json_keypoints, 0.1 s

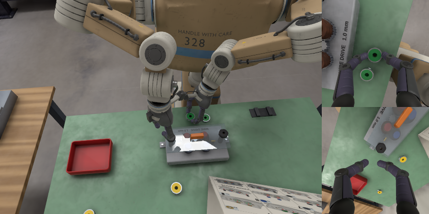R 394 -178 145, 0 0 -100, 80 60 0, 19, tips 0 -24 143, 0 12 141. L 258 -69 22, 10 -29 -95, -94 -34 0, 31, tips 0 23 146, 0 -25 146. Base. Camera 702 -147 731, -56 -5 -82, -3 100 -5
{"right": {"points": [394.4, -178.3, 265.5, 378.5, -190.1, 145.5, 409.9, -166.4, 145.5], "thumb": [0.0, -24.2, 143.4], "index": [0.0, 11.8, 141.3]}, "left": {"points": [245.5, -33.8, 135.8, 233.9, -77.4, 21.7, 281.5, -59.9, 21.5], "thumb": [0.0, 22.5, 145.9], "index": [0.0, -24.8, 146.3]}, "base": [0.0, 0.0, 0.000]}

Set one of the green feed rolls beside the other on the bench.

{"right": {"points": [394.2, -178.7, 265.7, 377.3, -191.4, 145.7, 410.8, -165.9, 145.7], "thumb": [0.0, -29.2, 145.4], "index": [0.0, 28.8, 146.3]}, "left": {"points": [245.1, -32.7, 130.4, 240.4, -74.1, 16.4, 274.4, -61.6, 16.3], "thumb": [0.0, 11.9, 142.6], "index": [0.0, -8.0, 141.3]}, "base": [0.1, 0.0, 0.000]}
